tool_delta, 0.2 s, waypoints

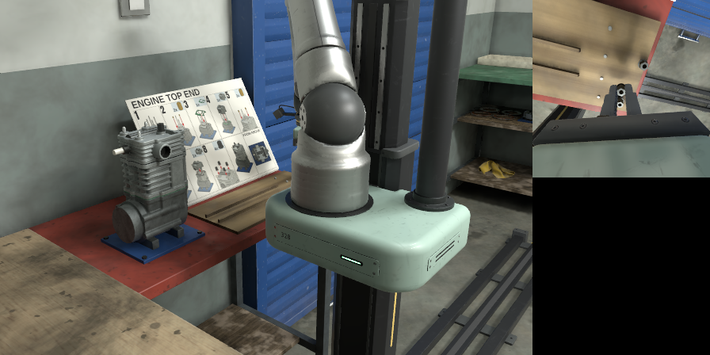R 109 480 1382, 0 100 0, 37 0 93, 12. Base. Camera 1273, 0 35 94, 100 1 0

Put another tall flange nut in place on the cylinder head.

R515472478500500485488 B500500500
